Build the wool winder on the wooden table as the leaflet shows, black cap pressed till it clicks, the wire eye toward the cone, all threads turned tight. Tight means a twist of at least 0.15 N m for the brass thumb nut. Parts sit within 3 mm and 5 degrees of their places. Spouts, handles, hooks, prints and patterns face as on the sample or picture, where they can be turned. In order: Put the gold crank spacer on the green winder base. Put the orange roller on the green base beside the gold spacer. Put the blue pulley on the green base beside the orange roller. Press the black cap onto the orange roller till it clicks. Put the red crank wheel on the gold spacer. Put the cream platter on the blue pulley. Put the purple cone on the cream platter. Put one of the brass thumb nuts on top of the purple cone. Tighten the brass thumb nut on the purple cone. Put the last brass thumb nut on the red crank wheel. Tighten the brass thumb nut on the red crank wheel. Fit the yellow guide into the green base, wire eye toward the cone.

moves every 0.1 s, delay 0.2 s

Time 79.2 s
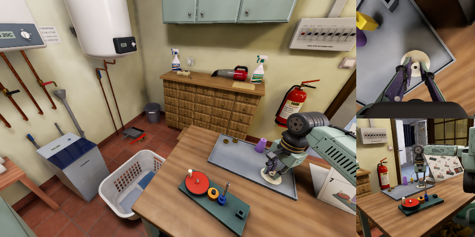C534 R597622332500600500530500405020e600571242

R462471482e495480488
R457472480e495483488
R456474480e495485491
R455474480e494483492
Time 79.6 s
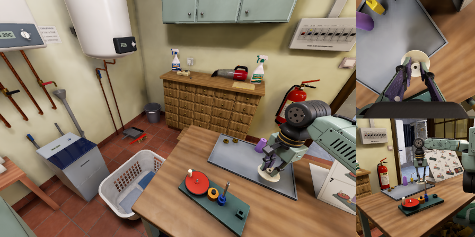C534 R586610327501600500530500405020e599564239

R455473480e493480494
R456474480
R456474480
R455474480
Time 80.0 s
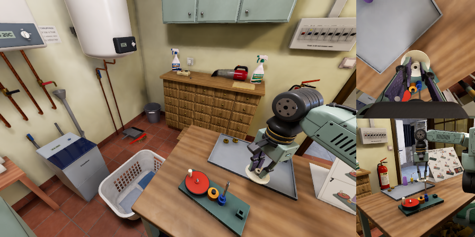C534 R567599319501600501530500405020e596556235

R455474480
R459477482
R468489486
R479501491e496492500
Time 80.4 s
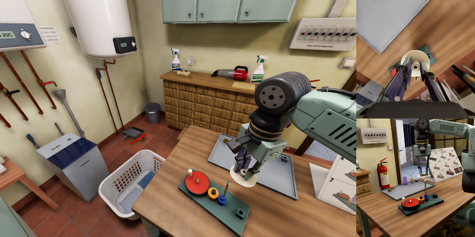C534 R549588310501600501530500405020e593548234

R490506496
R497505499
hold
R500501500
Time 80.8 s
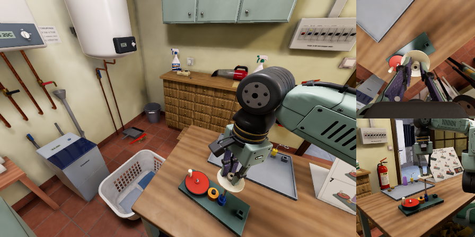C534 R539587306501600500530500405020e591544235

hold
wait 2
R500501500
R500503500
R500504500
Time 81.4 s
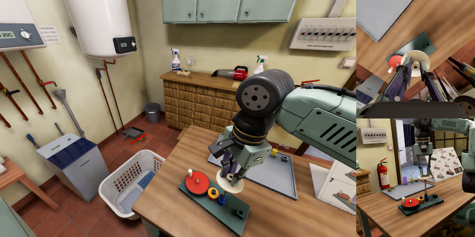C534 R539587306500600500530500405020e591545234

R500505500
R500506500
R500506500
R500505501
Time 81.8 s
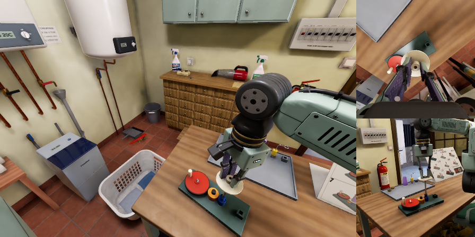C534 R539590306500600500530500405020e592546234

R500505500
R500505500
R500505500
R500503500
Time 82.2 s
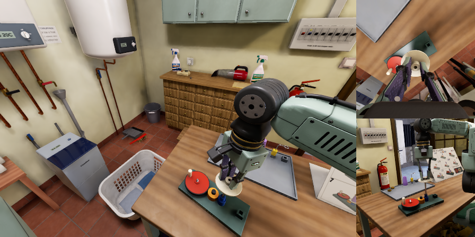C534 R539592306500600500530500405020e592546234

hold
R500500500
hold
R500501500
R500507500
R500515500
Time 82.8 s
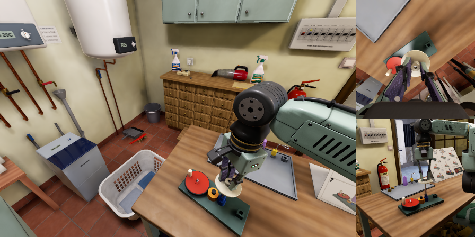C534 R539593306500600500530500405020e592547235

R500524500
R500529500
R500530500
R500526500
